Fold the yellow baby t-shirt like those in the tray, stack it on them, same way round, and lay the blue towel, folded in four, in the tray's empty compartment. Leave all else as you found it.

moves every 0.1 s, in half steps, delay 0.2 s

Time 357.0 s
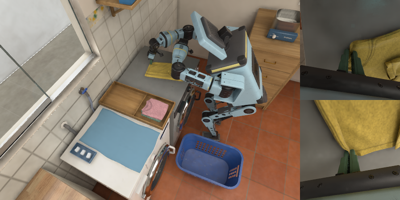C554 R480789562479598499472493404003e563737590 L541789556486599504464499407004e531734479

hold
hold
L498506499498500499490
hold
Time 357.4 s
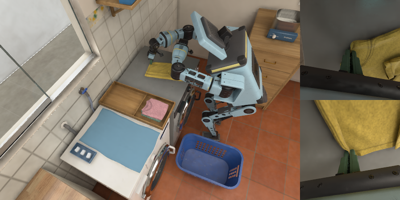C554 R480789562479598499472493404003e563737590 L541789555486599504464499407003e531734478

hold
R500490500506502499500 L498480496507498498500
R500478497510502500500 L499456492511496496500
R498472493512502501500 L497446485512496494500
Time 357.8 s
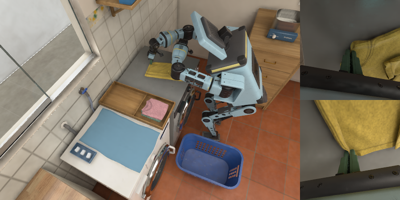C554 R480789562479598499471493404003e563737590 L541789555487599504464499407003e531734479

R497474490512500501500 L496450482512498494500
R497478488512500501500 L494458478512498494500
R497482488513502500500 L493466472512496494500e484488455
R497486485513502500500 L494472468512496494500
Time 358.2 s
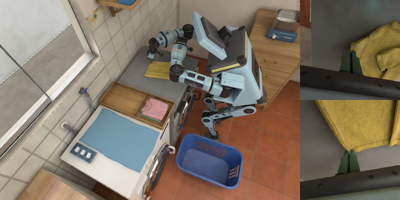C554 R479783560478597509471502404003e562732585 L540777551491599515466511406003e526731469

R496488482513500503500 L495476464514496495500
R496492479513500503500 L493484460512496494500
R494492478512502501500 L492488458512496494500
R494498478512502501500 L492498458512498494500
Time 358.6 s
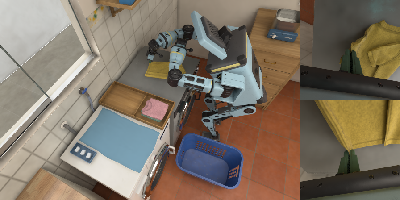C554 R478780556478596518470511405003e560730579 L538771543494597524470521407003e523731457

R496502479512500501500 L492508458512498494500
R496506479513500500500 L492514458512496494500
R495510481513502500500 L492518458512496494500
R496512479512502501500 L492522461512496494500e499522436
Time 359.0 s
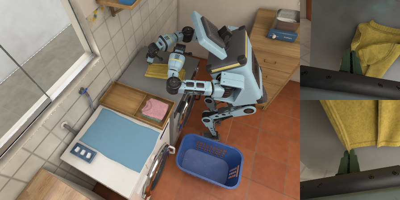C554 R477780552477594526469518407003e559730573 L537772535497595532473530409003e521734446

R496512482512500501500 L494524465512496494500
R497512485513500503500 L496524469512498494500
R497512488513502503500 L495526474514498495500
R499514489512502501500 L494530478514496495500
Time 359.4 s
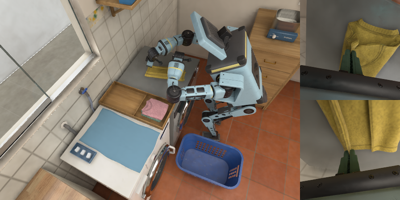C554 R476783548477591535468527409003e558732564 L535777527500592540477539411003e520740432

R497514490510500500500 L495528484511496496500
R499508494507500500500 L499518492507498498500
hold
hold
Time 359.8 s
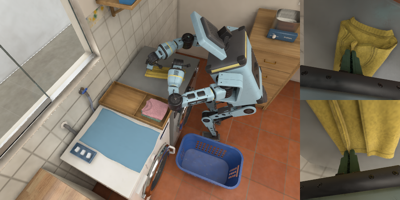C554 R476786545477587543467534412003e557734557 L534783523502587549480548415003e522747421

hold
hold
R500502503 L499502502
R501502508 L499504504
R503502512 L500504507
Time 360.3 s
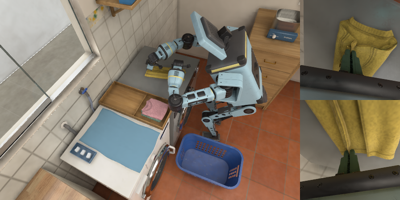C554 R476786545477587543467534412003e557734557 L534783523502587549480548415003e522748421

R503502510498500499510 L500504507500500500510
R502502504496498499506 L499504502500500500506
R501500498492496501505 L497502498500500500507
R500500497489496501500 L497500498
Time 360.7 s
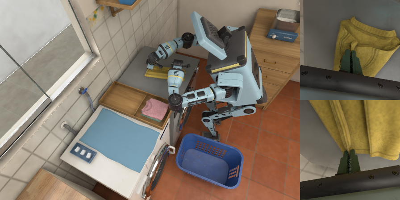C554 R476786547477588542467533412010e557734561 L534784524502587549480548415012e522748422

R498500496487496500510 L497500498500500500508
R499500494487496500500 L495500496
R498500496489496501500 L495500494
R497500488489496501500 L493502487
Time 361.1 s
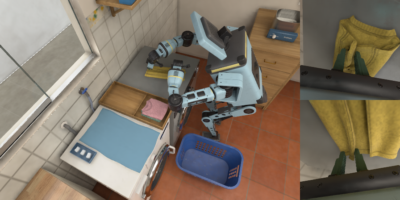C554 R476786547475590535470527409024e557733564 L533784523502587548480548415024e522748422

R496500479487496500500 L487502477
R494500475487496500500 L485500473
R494500475489496501500 L485500473
R495500476489496501500 L485500473
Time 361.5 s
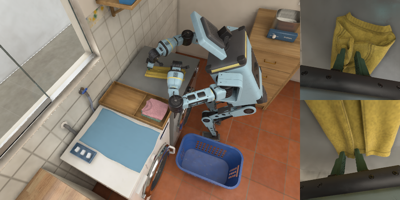C554 R476786544473593526472518406024e558733567 L531784520502587548480548414024e523749418

R499498479488498499504 L485498473498500499504
R512482497491500496500e506498522 L486484472492500501500
R531464519492500494504 L487468470484502505503
R540454530493502492500 L491460473478504506500
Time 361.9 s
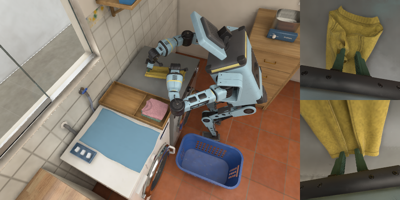C554 R475786539473595517474510404028e558734566 L528784515502588548480548414028e525749412

R541452529494502491503 L491458476478504506504e494450511
R539454528494502491500 L489460472478502506500
R543456526493504490500 L489462472478502506500
R557468521494504491500 L492470474482504504500
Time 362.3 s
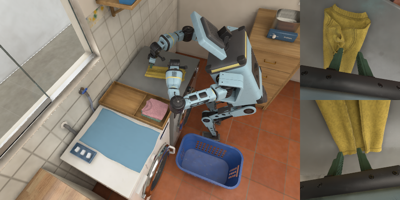C554 R482777544477597512474506404035e560729577 L526776508499593536476535409035e524740414

R572478515495502494504 L495476476485504503504
R580482511496500495500 L498482476488502503500
R580482511496502495500 L499484479488502503500
R578484510496502492500 L497482478488502503500
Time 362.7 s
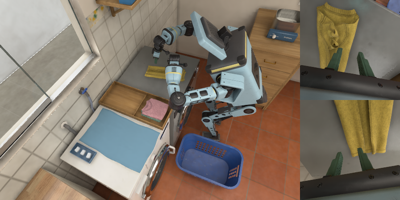C554 R495769548483598508472503404039e564726590 L524769502497597523473521406039e523733415

R578484510496502492504 L497482478488502503503
R580482511496502492500 L498482476486500505500
R581482509495502494500 L498482476485500503500
R580482508495502494500 L497482478486502502500
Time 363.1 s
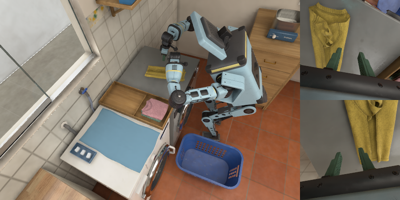C554 R512765550487599506472502404043e571724602 L524765497494599514472512405042e524729415

R572484507498500493500 L497484480488502503500
R545490507499500494500 L500490487
L499496494497500500503
L498500499
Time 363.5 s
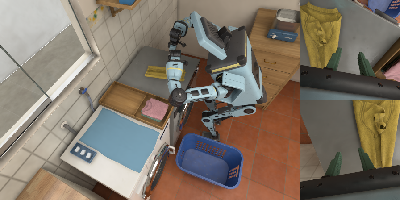C554 R529761552490599503471500404043e578723611 L523761493492600504471501404042e524726416

hold
hold
R501500498
hold
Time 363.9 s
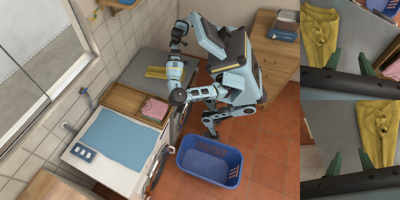C554 R531761552492600503471500404043e579723612 L523761492492600502471500404045e524725416

hold
hold
R500500510499508502500 L502504517502516501497
R503500520498514503500 L506508532504532501495
R505500524496516502500 L507510540504536501500
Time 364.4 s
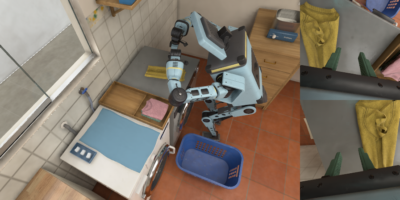C554 R531761552492600503470500405043e579723613 L523761492492600503469500405045e524726417

R505500524496516502500 L507510540503536502500
R503500522496516502500 L505510539504536501500e494506528
R503500522498516503500 L506510538504536501496e495504524
R503500522499516502500 L506510538503536502500
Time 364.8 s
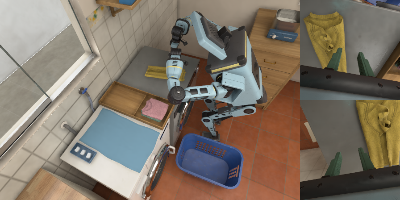C554 R532761557490600501460497408043e582724616 L524763500492599507447502415040e523727422

R503500522499516502500 L507510540504536501500
R503502522496516502500 L508510539504534501500
R503500522496516502500 L506510538504534501496
R505500524498516503500 L506508538504536501500
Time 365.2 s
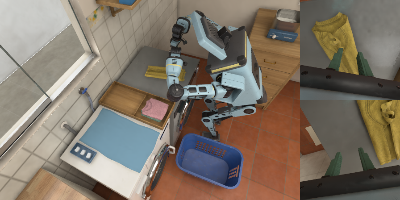C554 R532761562489599501448495415043e586725620 L526765509495599512424504435036e521730429

R503500522498516503500 L508510539503536502500
R503500522496516502500e519498515 L508510539503536502500
R503500522496516502500e521498516 L506510538504536501496
R500502520496518502500e514502511 L506512532506534502500
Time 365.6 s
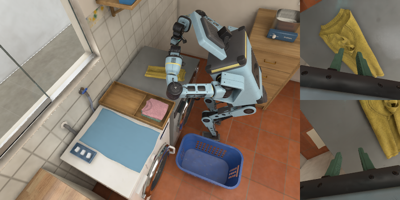C554 R533761567487599500439492421043e589725623 L527767517497599515411504455032e520732434

R497504518496522499500e510502507 L505516526505532504500
R495504516494522498500 L505518524503530502500
R493502515494522501500 L505516524504530501497
R495506514493522502500 L506516522506532502500
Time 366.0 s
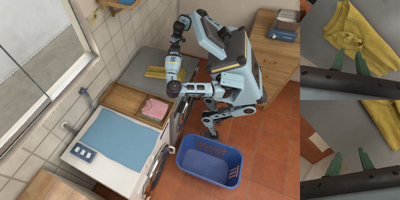C554 R533762571486599498428489431043e593726626 L529770524500598519402504480028e520735440

R496506515492522501500 L506516522505532504500e500508513
R495504516493522500500 L505518524505530504500
R495504516494522501500 L505518524503530502497
R493506515494522501500 L505518524503532502500
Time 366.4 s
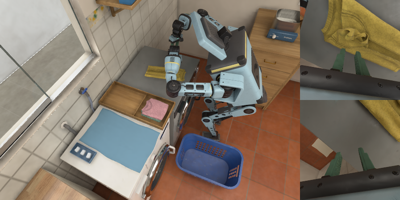C554 R532762575485599495417485447043e596727628 L530774530504598522400502507025e520738444

R493504515493522500500 L504518521505530504500
R489502511496524499500 L503522510503518502500
R482500507497524498500 L500528500
R478500506497522498500 L498532496
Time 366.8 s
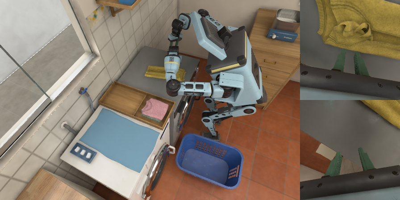C554 R531763578484598493410483460043e597728629 L531778534507597523404500527022e520740447

R478500506496520499500 L498530493
R481502498497518500500 L495520484
R484504491496514502500 L492506471
R484504488496510502500 L487500465
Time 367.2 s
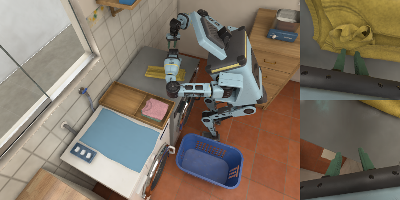C554 R527763580484598493404483477043e595728628 L531784533507597523404500530022e520744446

R484502488494510501500 L488500466e499496462
R484504488494510501500 L488500466
R486504489494510501500 L488500466
R486504489496512502500 L488500466
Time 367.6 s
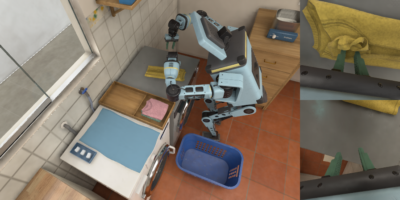C554 R523764577483598491403482486043e593729626 L528785527507597523404500530022e520745439

R486504489496512502500 L488500466
R486504489494510501500 L488500466
R486504489494510501500 L488500466
R484502488496512499500 L490500467
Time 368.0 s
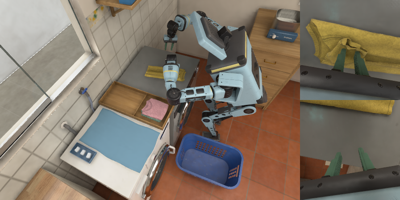C554 R520765575481598489402480496043e591729625 L526785519507597523404500530022e520745431

R483504487496512499500 L487496467500500500504
R477506477494516501500 L483482467
R469506469492520501500 L477466467500500500504
R465506463490520500500e472496474 L474456468e503488487
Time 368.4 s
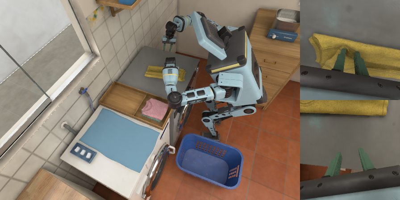C554 R516766572480597487402481505043e588730623 L523785512507597523404500530025e521746424

R467506464491520498500 L473458469500500500505e505474474
R475504471493514500500 L462466481502498501500
R483502477496508502503 L448474496504496505505
R487504480496506502500 L442480503502496507500
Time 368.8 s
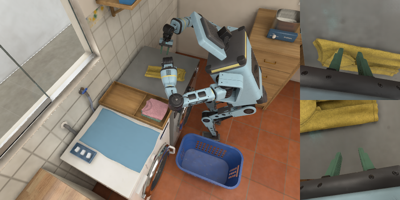C554 R509767565479596484404482521043e582730618 L518776505507597523405500530034e522742418

R487504480496504502500 L439480504504496508505
R486504482498504503500 L440480502504496508500
R486504482499504502500 L446480502504496505500
R491502488 L466488502502498504500
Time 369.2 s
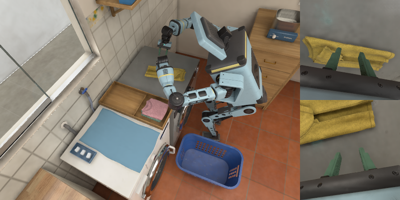C554 R505768560476595481405482527046e579730614 L504771505501596526404494527044e522739419

L487496500
R500500500499500502500
hold
hold
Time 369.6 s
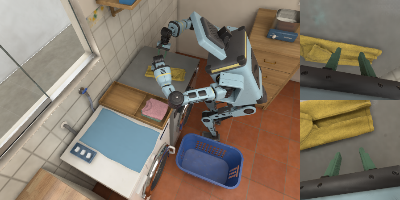C554 R504768558476595481406482528046e578730613 L498768505499596528404492525044e522738420

R479508494497502498500 L476512515501496498500
R457518490494506495500 L455520529501494498500e492500537
R447524487491508496500 L446526534500494497500
R447524487491508496500 L444522533500492497503
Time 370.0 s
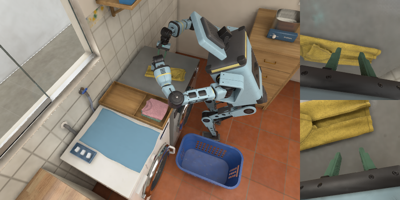C554 R502769558476595480406482529046e577731612 L496769506499596528403492524044e522738422

R450522487491506496500 L446524534500492497500
R450522487491506496500 L446524534500494500500
R447522487491508496500 L446524534500494500500
R447522487492508497503 L446522534501492498500
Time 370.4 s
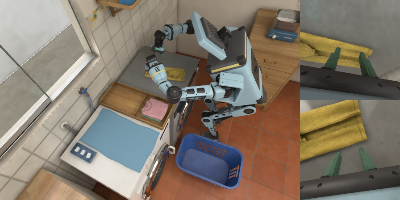C554 R491774555479594475407488535046e570735603 L484774513500596528402495519047e520739433

R447520487492508497500 L443522535501492498500
R451518488492508497500 L447520533500494500500
R470512493496504499500 L470512520500496500500
L490504507
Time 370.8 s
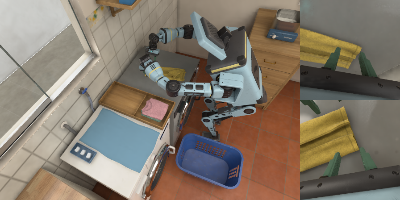C554 R478780552481593469409496541049e562738586 L471780522501596528401497514047e521740452

hold
hold
hold
hold
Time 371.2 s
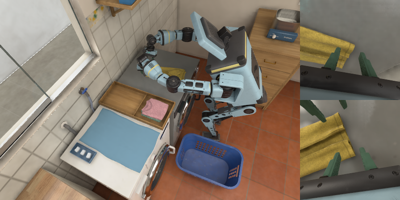C554 R476781551481593468409496542049e561738584 L469781524500596528401497512047e522740454

R494512498 L498512503
R491526496 L495526506
R489534494 L494534508
R489530494 L495530506
